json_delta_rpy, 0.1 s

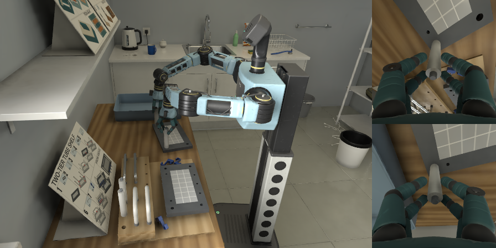R 556 -278 130, 13 2 -99, -10 100 0, 21, tips 19 -19 131, 19 19 131, -19 19 131, -19 -19 131. L 471 -42 131, 9 10 -99, -96 25 -6, 22, tips 19 19 131, 19 -19 131, -19 -19 131, -19 19 131. Base. Camera 337 1172 859, 2 -87 -49, -100 -4 2

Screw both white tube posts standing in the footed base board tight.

{"right": {"position": {"x": -0.4, "y": 0.4, "z": -0.6}, "rotation": {"roll": -2.4, "pitch": -2.1, "yaw": 10.8}}, "left": {"rotation": {"roll": -0.1, "pitch": -3.1, "yaw": 9.1}}}
